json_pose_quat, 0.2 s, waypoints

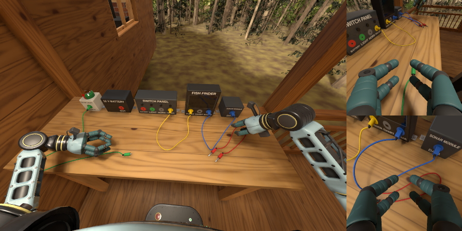R 479 -278 119, 44 24 -87, 47 -88 0, 20, tips 19 -18 131, 19 18 131, -19 18 131, -19 -18 131. L 363 320 97, 31 -84 -45, -94 -35 -1, 20, tips 19 18 131, 19 -18 131, -19 -18 131, -19 18 131. Base. Camera 130 6 566, 67 5 -74, 8 -100 0
{"right": {"position": [0.479, -0.278, 0.119], "rotation": [0.062, -0.937, -0.235, -0.252], "gripper": 0.020, "thumb": [0.019, -0.018, 0.131], "index": [0.019, 0.018, 0.131], "middle": [-0.019, 0.018, 0.131], "ring": [-0.019, -0.018, 0.131]}, "left": {"position": [0.363, 0.320, 0.097], "rotation": [0.296, 0.698, -0.488, 0.432], "gripper": 0.020, "thumb": [0.019, 0.018, 0.131], "index": [0.019, -0.018, 0.131], "middle": [-0.019, -0.018, 0.131], "ring": [-0.019, 0.018, 0.131]}, "base": [0.000, 0.000, 0.000]}

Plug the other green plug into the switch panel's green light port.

{"right": {"rotation": [0.063, -0.936, -0.234, -0.254], "gripper": 0.019, "thumb": [0.019, -0.019, 0.132]}, "left": {"position": [0.345, 0.289, 0.071], "rotation": [0.342, 0.656, -0.520, 0.428], "gripper": 0.019, "ring": [-0.019, 0.019, 0.131]}}
